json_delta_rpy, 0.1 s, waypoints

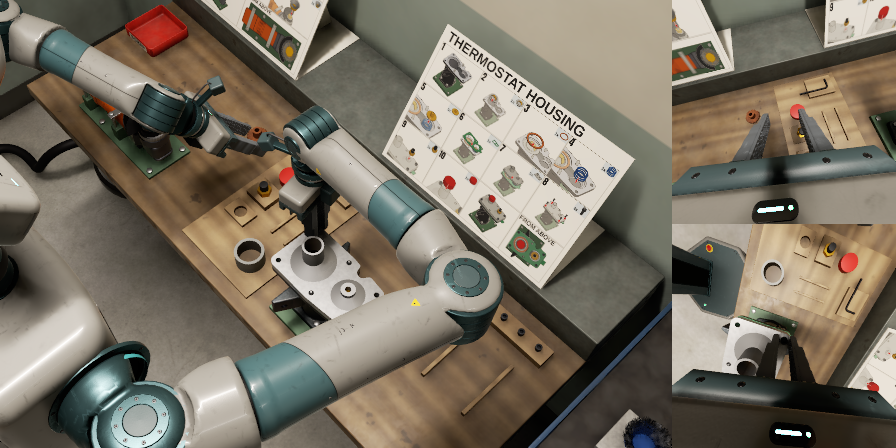R 539 -24 1030, 0 0 -100, 99 16 0, 18. L 606 230 990, 62 -10 -78, -16 -99 1, 54. Base. Camera 32 -588 2234, 38 38 -84, 71 -70 0

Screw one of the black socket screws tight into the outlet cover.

{"right": {"position": {"x": -0.6, "y": -0.2, "z": 0.0}, "rotation": {"roll": 0.5, "pitch": 0.2, "yaw": 49.9}}, "left": {"position": {"x": 0.1, "y": -0.3, "z": -0.3}, "rotation": {"roll": 0.1, "pitch": -0.1, "yaw": -0.5}, "grip": 0.43}, "base": {"forward": 0.1, "left": 0.6, "turn_left": 0.0}}
